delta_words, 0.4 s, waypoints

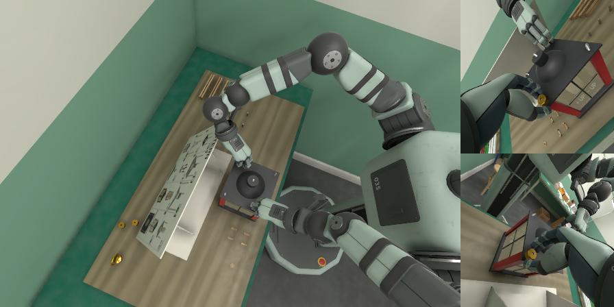R 89 686 268, 5 100 -5, 69 -7 -72, 25, tips 12 20 104, 20 58 105, 5 58 105, -8 34 55. L 159 688 104, -6 100 2, 89 6 -45, 25, tips 12 -20 105, 20 -58 105, 5 -58 105, -8 -34 55. Base. Camera 880, 8 92 38, 100 -8 0

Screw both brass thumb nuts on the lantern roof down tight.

R away 1 ccw 36 close 1t500500500i500499501m500500500r500500500 L left 1 up 1 away 1 ccw 37 tipleft 1 open 1t500500500i500500500m500500500r500500500 B500500500
